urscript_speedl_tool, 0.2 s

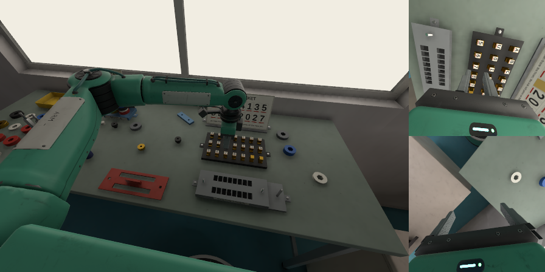R 602 336 197, 0 100 -1, -70 1 71, 110. L 84 463 417, 1 100 0, 18 0 98, 30. Base. Camera 565, 0 72 70, 100 0 0

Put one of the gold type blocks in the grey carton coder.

speedl(in_tool([0.000, 0.000, 0.000, 0.00, 0.00, 0.00]), a=5) # right
rq_move(0) # right
speedl(in_tool([-0.005, 0.000, 0.045, 0.00, 0.00, 0.00]), a=5) # left
rq_move(185) # left
set_base([0.000, 0.000, 0.00])
